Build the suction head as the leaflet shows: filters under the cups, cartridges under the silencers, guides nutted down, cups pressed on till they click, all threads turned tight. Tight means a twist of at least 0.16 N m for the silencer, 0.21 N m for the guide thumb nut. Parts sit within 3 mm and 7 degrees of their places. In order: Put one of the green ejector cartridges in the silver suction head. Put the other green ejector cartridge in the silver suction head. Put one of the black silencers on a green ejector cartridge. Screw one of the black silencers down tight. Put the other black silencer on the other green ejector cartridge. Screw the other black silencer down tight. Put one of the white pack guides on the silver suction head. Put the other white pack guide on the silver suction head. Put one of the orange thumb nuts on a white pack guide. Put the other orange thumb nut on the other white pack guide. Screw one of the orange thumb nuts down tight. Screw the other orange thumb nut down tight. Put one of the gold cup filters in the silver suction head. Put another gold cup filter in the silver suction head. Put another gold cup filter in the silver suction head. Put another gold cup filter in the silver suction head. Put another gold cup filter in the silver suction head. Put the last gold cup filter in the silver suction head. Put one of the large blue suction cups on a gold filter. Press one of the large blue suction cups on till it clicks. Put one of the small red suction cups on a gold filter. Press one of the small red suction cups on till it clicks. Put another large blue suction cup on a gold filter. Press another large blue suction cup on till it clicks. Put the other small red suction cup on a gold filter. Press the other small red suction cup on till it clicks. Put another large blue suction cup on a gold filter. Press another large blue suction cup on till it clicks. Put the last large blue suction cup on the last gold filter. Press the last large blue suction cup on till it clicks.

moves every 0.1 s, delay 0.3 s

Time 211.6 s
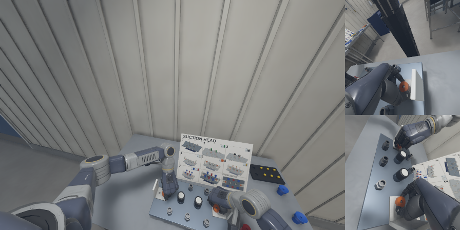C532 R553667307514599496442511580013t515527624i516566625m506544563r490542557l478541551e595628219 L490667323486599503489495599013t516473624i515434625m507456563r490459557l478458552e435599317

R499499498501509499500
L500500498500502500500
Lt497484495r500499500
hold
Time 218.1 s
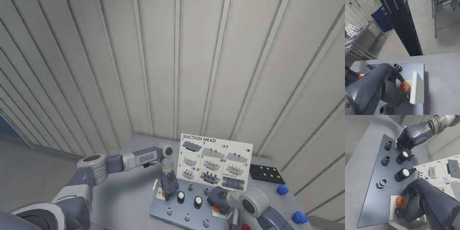C532 R553667307515599497415515551020t515522625i515570625m507545563r490542556l478542551e607618233 L490667323485599503448489584019t517476624i515430625m506455562r490457556l478458551e419603307

R500500499493454502500m500499507r500498505l501497504 L500500499507451498500t499501500m500500506r500502506l501502505
R500499499493454502500m500500506l501499504 L500499498508451498500m500500506r500501504l501501503
R500499499493453502500m500500502r500500502l500499504 L500499498508452498500t498501500m500500502l500500504
R500500499493453501500m500500502r500500502 L500499498507452498500m500500502r500500502l500501504
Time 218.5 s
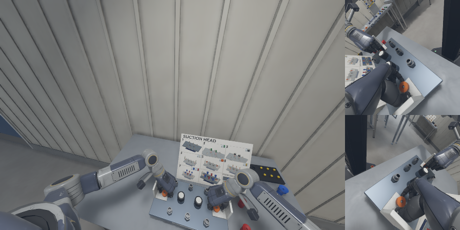C532 R553667307515599497403514481020t515522625i515571625m507543568r490540561l478540554e609609255 L490667323485599503404484523019t517477624i515429625m506456567r490458558l478459552e406610290

R500500499493454501500m500500502r500500502l500500502e476482542 L500500499507451498500m500500502
R500499499495464501500r500500502 L500499500506462499500r500500502l501501503
R500499500498483501500t500501500r500500502 L500499499503482500500m500500502r500500502
Lm500500502r500500502
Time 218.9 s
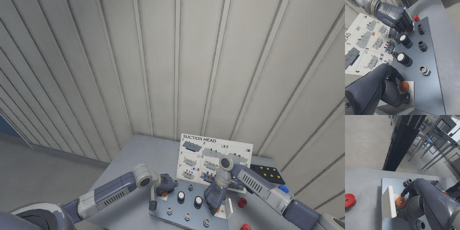C532 R553667307515599497440506420021t515522625i515571625m507543572r490540564l478539559e600601274 L490667323486599503414489451020t515478624i515429625m506456571r490459562l478461557e408623269

Lr500500502
L500500499
Lr500501501
hold
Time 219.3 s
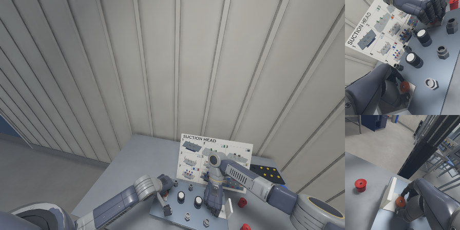C532 R553667307514599497460503408020t515522625i515572625m507543574r490540566l478539559e598600277 L490667323486599503429492430020t515478624i515429625m507456573r490459565l479461559e411626265

Rt500505500i500495500 Lt500495500i500505500
L500500499500501500500
R500500498500501500500t500505500i500495500 Li500505500
R500500498500502500500t499500500 L500500499500502500500t500500499i500501500
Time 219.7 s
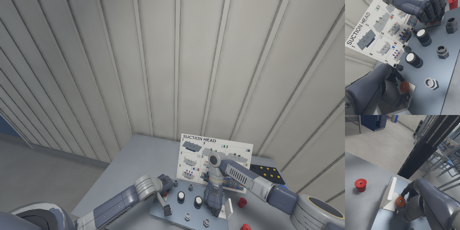C532 R553667307514599497460503408020t515523625i515571625m507543574r490540566l478539560e598600277 L490667323486599503429492430020t515478624i515429625m507456574r490460566l479461559e411626265

R500499499501506500500t500507498i501494498 L500500498499506500500t500494498i501507498m500500499r500500499l500499499
R500499499502512499500t501514496i501488496m500500497r500500497l501500497 L499500498498512501500t501487497i502513496m500500497r500500497l500500498
R500500499504524499500t502519495i502483495 L499500498497522501500t501483496i502517495l501500497e488485521
R500500499506539499500t503517495m500500497r500500497e521511468 L500500498495536501500t501485496i503517495m500500497r500500497l501499497
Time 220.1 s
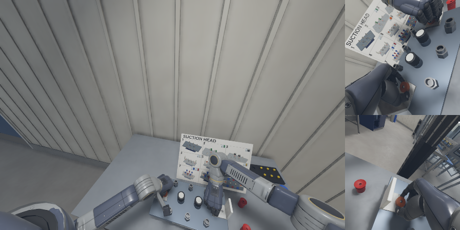C532 R553667307514599497456503410014t515526625i515567625m507543574r490540566l478539560e598601276 L490667323486599503425492434015t515474624i515433625m507456574r490460566l479461559e410625267

R500499499507549498500m500500497r500500497l501500497 L500500498493545502500m500500497r500500497l501499497e487466547
R500500499508553498500m500500497r500500497 L500499499493547502500m500500497r500500497
R500500499508553498500m500500497r500500497 L500499499493547501500m500500497r500500497l500500498
R501499498508553498500m500500497r500500497l500500498e507521445 L500500498493548501500m500500497r500500497l500500498
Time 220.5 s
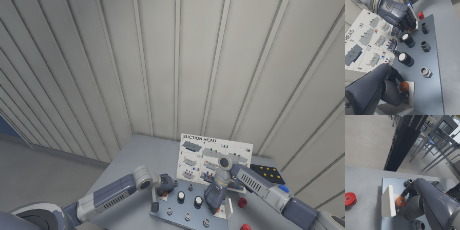C532 R553667307515599497422509438012t514527624i515566625m507543571r490540562l479539557e604604268 L490667323485599504406487469013t516472624i515433625m507456570r490460562l479460556e405618275

R501500498508553498500 L500499498492549502500
R501500498508553497500i503485496m500500497r499501498l500501498 L500499498492549502500m500500497r500499498l500499498
R500500498508553497500 L500500498493549502500
R500501497508553497500 L500499498493549502500
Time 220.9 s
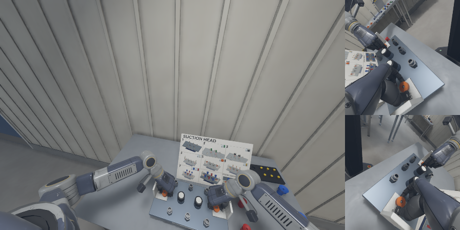C532 R553667307514599496404515526013t515527624i515566625m507543566r491539558l479539553e609615239 L490667323485599504414486550013t515473624i516434625m507456566r490460558l479460553e410604300

R500501497507553497500m500501498r500501499l500501499 L500499498493549502500t501484496i502515496m500499498r499499499l500499499e544484530
R500501498507552497500 L500499499493549502500
R499500498506540498500 L500499499493549502500
R499499498503520499500t503517495m500501500r500502499l500501499 L500500498494548502500i502515495r500498499e542487515
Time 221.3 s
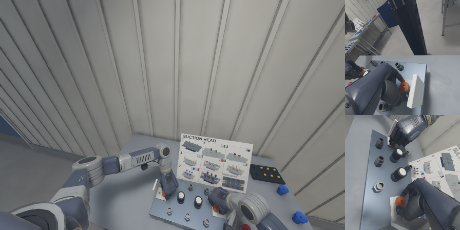C532 R553667307514599497454509588013t515527624i516566625m507544564r490540557l479540552e596628219 L490667323486599503472493596013t516474624i516435625m507456563r490459557l478459551e428599314

R499500498500505499500 L500500498495537502500
L500499498497518501500
R499500498 Lt498485496
hold
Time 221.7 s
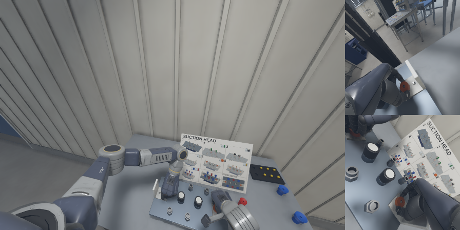C532 R553667307513599498490504599013t515527624i516565625m507545563r490542556l478542551e587632216 L490667323486599504534501594013t517473624i515434625m507455562r490457556l478458551e442595320

L499500498
R499500498499498500500t501509498i500492498 L499500498501498500500t498492498i501508498
R499500498499494500500t501500500i500499500 L499500498501494500500t501500500i501500500
R499500498497481500500t500498500i500501500 L499500498503482500500t500501500i500499500
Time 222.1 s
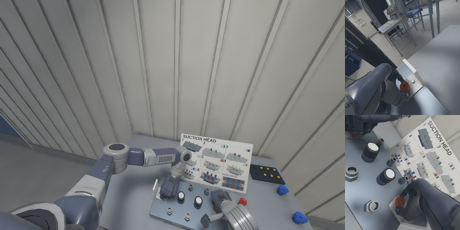C532 R553667307514599497489504599014t515527624i516566625m507545563r490543556l478542551e586632216 L490667323486599503542503591013t518473624i515434625m507455562r490457556l478458551e445594321

R500501497494463501500t500497500i501502500e529486513 L499500499505465499500t500502500i500497500e473508492
R500501498492452502500t500496500i501503500 L499500499507454498500t501502500i500497500
R499500498492448502500t500497500 L499500499508450498500t501501500e456512481
R499501498492448502500i501501500e536468543 L499500500507450498500t501501500
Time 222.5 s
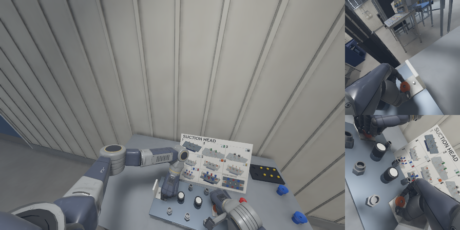C532 R553667307515599497460509591017t516525624i516569626m507545563r490543556l478542551e593629219 L490667323485599503514499599017t517476624i515432625m507455562r490457556l478458551e439596319

R500500499492448502500 L499499500507450498500
R500499500492448503500m500500501 L499499499508450498500i500499500m500501502r500501501l500501501e458514467
R500498500492448503500i499500500m500499505r500497503l500499501 L499499499508451497500t498500500m500501506r500501502
R500499499493448503500m500498507r500498506l501498505 L499499499507451497500m500500507r500502506l501502505
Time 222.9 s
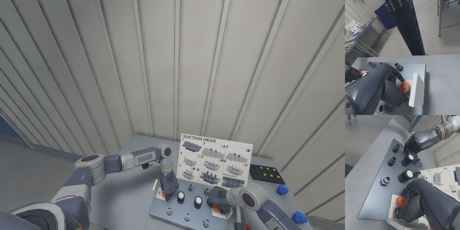C532 R553668307515599496407516534021t515522624i517570626m507545563r490543556l478542551e609616237 L490667323485599503442488581020t518477624i515430625m507455562r490457556l478458551e420602309

R499499499493448502500i499501500m499499507r500499505l500498504 L499499499507451498500t498500500m500500506r500501504l501501504
R500499499492448502500m499500506r500500503l501499506e481479554 L500500498507452498500m499500506r500501507
R500500499492448502500r500500502 L500500498507453498500t499500500l500500502
R500500499494460501500r500500502l500500504 L500500498507453499500r500501503
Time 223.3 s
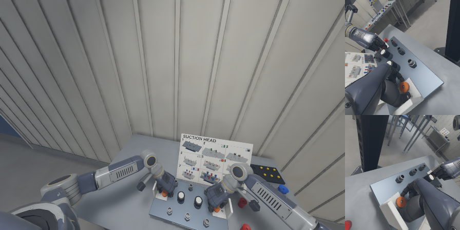C532 R553667307515599497411512455020t515522624i516571626m507543570r490540561l479540554e608606260 L490667323485599503403485517020t516477624i515429625m507456569r490459561l479460555e406608291

R500499499497481501500m500500501r500500502l500500502 L500499499507452499500m500500501r500500502l500500502
Rr500500502 L501498499506462499500m500500501r500500501l500500502
Rr500500502 L501499499503482500500
Rr500500502
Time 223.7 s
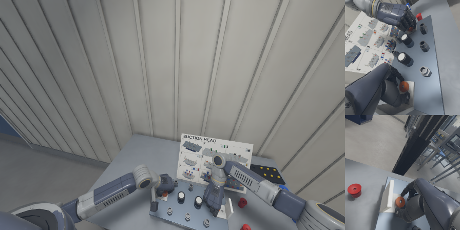C532 R553667307514599496449504414021t515522624i516572626m506543573r490540563l478539559e600601274 L490667322486599503416490447020t515477624i516429625m506456573r490460565l478460557e407620272

Ll501500501
hold
hold
Rt499504500i499496500 Lt499496500i499504500
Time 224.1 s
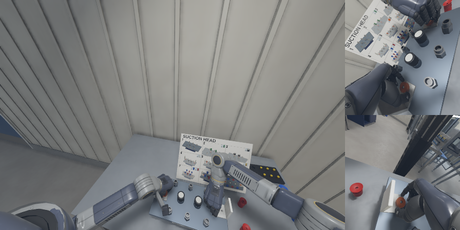C532 R553667307514599496449504414021t515522624i516572626m506543574r490540566l479539559e599601275 L490667323486599503425491434020t515477624i516429625m506456574r490460566l478460559e409624268

Rt499505500i499495500 L500499498500501500500i499505500
R501500499501501499500t500505500i500495500 L500499499500502500500t500496500i500505500
R500500499501503499500t500499500i500494500 L500500499500503500500t500496500i500501500
R500500499501509500500t500501500i500498500 L500500499499508500500t501496499i501506499
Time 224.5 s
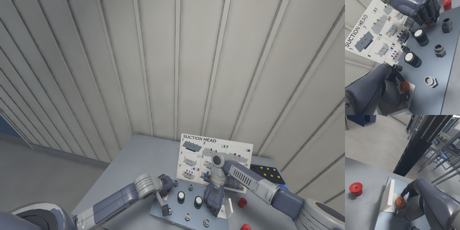C532 R553667307514599496449504414017t515525624i515569626m506543574r490540566l479539559e600601275 L490667323485599503425491435016t515475624i515431626m506456574r490460566l479460559e409624268

R500500499503517500500t501511498i501489497m500500499r500500499l500500499e509503488 L500500498498516501500t501486496i502515495m500500498r500500498l500500498
R500500499505530499500t503521494i503481493m500500497r500500497l500500497 L500501498496529501500t502478493i504524492m500500497r500500497
R501500499506542498500t504527491i504475491 L500500498494539502500t501476492i504526491m500500497r500500497l500500497e487468541
R501500499507547498500i504476491m500500497r500500497l501501497 L500499499493542502500t502476492m500500497r500500497
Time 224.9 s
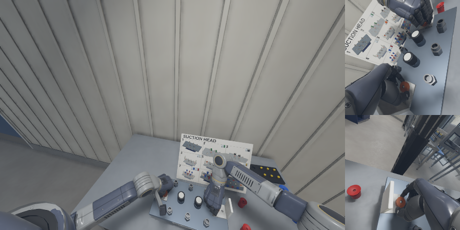C532 R553667307514599497437506422015t514525625i515566626m506543573r490540566l479539559e602602272 L490667323485599504417490446013t516473624i515433626m506456574r490460566l479460559e407621272

R501499499508548498500t505526491m500500497r500500497l501501498e515517452 L500500499493543501500m500500497r500500497l501499498
R501499499508548498500i503476491m500500497l501501498 L499499499493544501500m500500497r500500497l501499498
R501500499507548498500m500500497r500500497l500500498 L499499499493546502500i504524491m500500497r500500497l500499498
R501500499507548498500 L500500499493547502500
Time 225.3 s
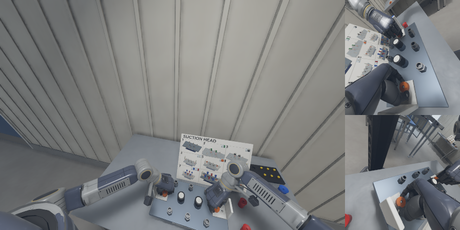C532 R553667307515599496405513471013t513527624i517565625m506543570r490540562l479540556e608607258 L490667323485599504401485497012t516473624i515434625m506456570r490460562l479460556e403610286

R501500498508548497500t506526491m500500497r500501497l500500498 L500500499493546502500m500500497r500499497l500500498
R501500498508548497500 L500499498494546502500
R501500498507548497500 L500499498494546502500t500475491m500500497l500499498e541486531
R500500498506548497500t506526491m500501498r499501498l500501499 L500500498493546502500m500499498r499499499
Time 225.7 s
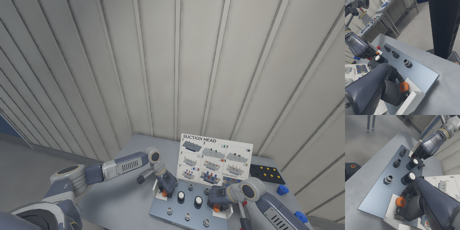C532 R553667307514599496416514552013t513527624i516565625m506543566r491541559l479540553e607618231 L490667323486599503429487569012t516473624i515435625m506456566r490460559l479459553e415601306

R501500498506544497500 L500499498493547502500
R501499498504528498500 L500499498494547502500e544488518
R500499498502510499500 L500500498494543502500r500499499
Rt510526491m500501499r500501499l500500499 L500499498496527502500
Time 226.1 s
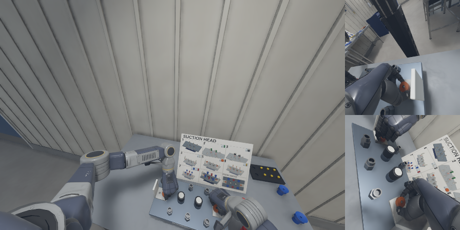C532 R553667307514599496470508595013t512527624i516565625m506544563r490542556l478541552e592630217 L490667323486599503491495600012t517472624i515435625m506455563r490458557l478458551e433596317

Lt495477492r500499499
hold
hold
R500499498
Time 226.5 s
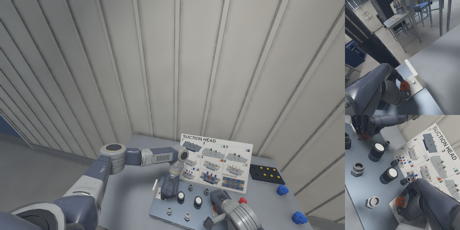C532 R552667307514599497479506597013t512528624i516565625m506545562r490542556l478542551e589631217 L490667323486599503532501595012t521472624i515434625m506455563r490458556l478458551e442594321

Rt508520494i502482494 Lt495483495i504519494
Rt502507499i500493499 Lt498494499i501507499
Rt500499500i500501500 L499499498500501500500t500501500i500499500
Rt500498500i500502500 Lt500502500i500498500
Rt500497500i500502500 Lt499503500i500497500
Rt500496500i500503500 Lt499503500i500496500
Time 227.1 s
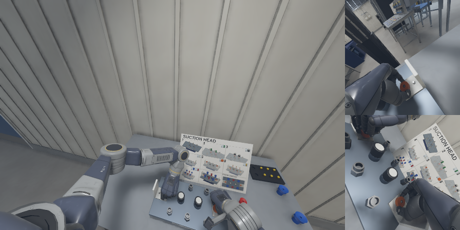C532 R553667307514599497478506597014t512527624i516567626m506545562r490543555l478542551e590631217 L490667323486599503532501595014t521473624i515434626m506455563r490457556l478458551e443594321

hold
R499500499500497500500 L500500499501496500500
R499500499499490500500t502499500m500499505r500499504l500499504 L500500499502489500500t497501500m500501505r500500503l501502502
R500500499496476501500i499500500m500499506l500499503 L499499499504473499500t496500500m500502507r500501504l500501502e479504495
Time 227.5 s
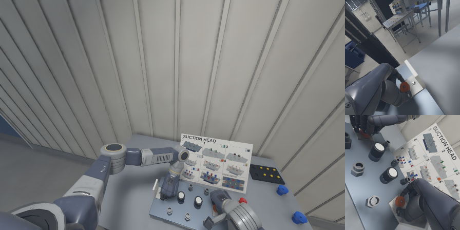C532 R553667307514599497479506598020t512523624i516570626m506545562r490543555l478542551e590631217 L490667323486599504532501595019t521477624i515430626m506455563r490457556l478458551e443594321

R500500499495466501500t502500500m500500506r500498507l501498505e530483516 L499499500506457498500t496500500m500502507r500502507l500502505
R499500498501472501500m500500506l500500503 L499499500507450498500m500500503r500501504l500501504
R499500497506482501500t501500500m500500502r500499504l500500503 L499499499508448498500t498500500m500500502r500499503e453513475
R500500496508488501500m500500502r500500502l500500502 L499499498508448497500m500500502r500500502l500500502
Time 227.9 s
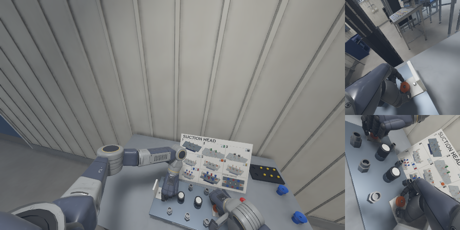C532 R553667307515599497455510589021t513522624i515571626m506544567r490541559l478540554e598626221 L490667323485599504503496600020t517477624i515429626m506457569r490458559l478459553e433596318

R500500496508490501500m500500502r500500502 L499499498508448497500m500500502r500500502e457513465
R500500498506494501500m500499503r500500502l501500501 L500499499508448498500m500500502l501500502
R500501499502498500500m500500502l501500501 L500499499507449498500r500501501
Rm500500502 L500500499507450498500m500499502r500501501
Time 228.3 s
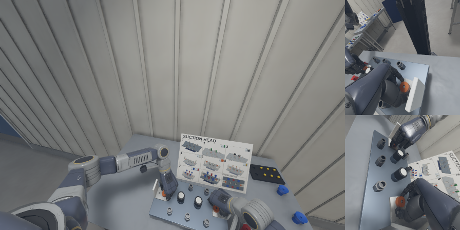C532 R553667307513599509432503573021t514522624i515571626m506544571r490540564l478540558e604621217 L490667323485599504431487571020t515478624i515428626m506457572r490459564l478461557e413602304

Rm500500501l500499501 L500500499507451498500r500501501l500500501
L500500498507452498500
R500499499 L500500498507451498500
L500499499508451498500
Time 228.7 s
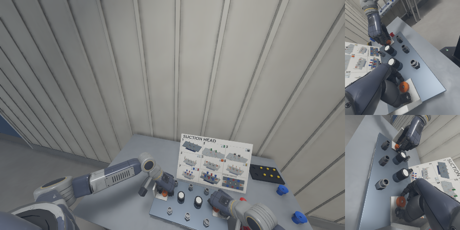C532 R553668307513598513429500571020t514522624i515571626m506544574r490540566l479540559e605620217 L490667323485599504401485500020t515478624i515428626m506457574r490460565l479461559e403609287

L500499500507453499500
L500500500506466500500
L500501499506480501500
L499502499505487501500
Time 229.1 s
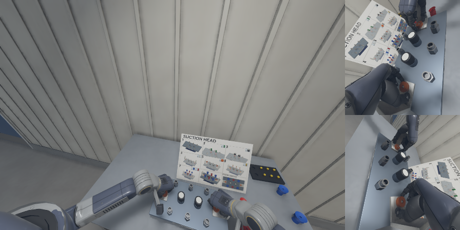C532 R553668307513598512429500571020t514522624i515571626m506544574r490540566l478539559e605620217 L490667323486599503421491439020t515478624i515428626m506457574r490460566l479461560e407621272

L499502498504490501500
L498501498503494501500
L499500498501498500500
hold
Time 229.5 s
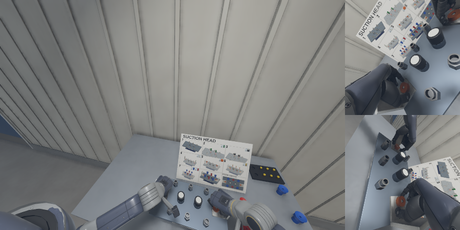C532 R553668307513598512430500571020t514522624i515571626m506544574r490540566l478539559e604620217 L490667323485599507451499413020t515478624i515428626m506457574r490460566l478461560e415629262

hold
hold
hold
hold
R499500500
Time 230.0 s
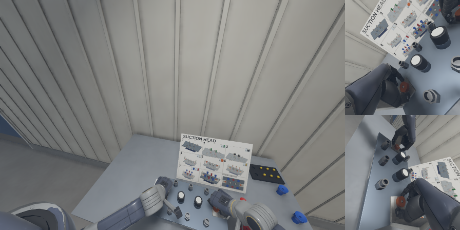C532 R553668307513598512430500571020t514522624i515571626m506544574r490540566l478539559e605620217 L490668323485599508454500411020t515478624i515428626m506457574r490460566l479461560e415630262

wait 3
Rt501504500i500494499 Lt500495500i500506500
L499500499
R500499499t501504500i500494500 Li500506500
Rt500504500i500501500 Lt500501500i500502499
R500499499500501500500t501514497i502486496m500500499r500500499l501500499 L500500499500501500500t501485496i503518495m500500499r500500499l500500499
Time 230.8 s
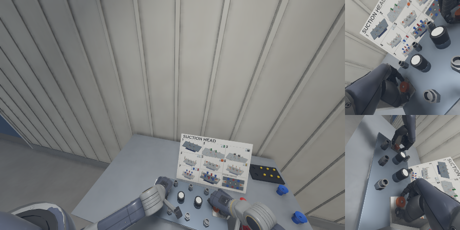C532 R553668307513598512430500571017t515524624i515568625m506544574r490540566l478539559e604621217 L490668323485598508454500411016t515475624i515431626m506457574r490460566l479461560e415629262

Rt503529489i505470487m500500497r500500497l501501498 Lt503469488i506532486m500500497r500500497l501500497
R499499499t505540480i508460478l501500497 Lt505458480i508541478
R499499499500502500500i508461479m500500497r500500497l501500497 L499499499500502500500m500500497r500500497l501499497
R499499499500507500500t505540480i508460479m500500497r500500497l500500498 L499499499500507500500m500500497r500500497
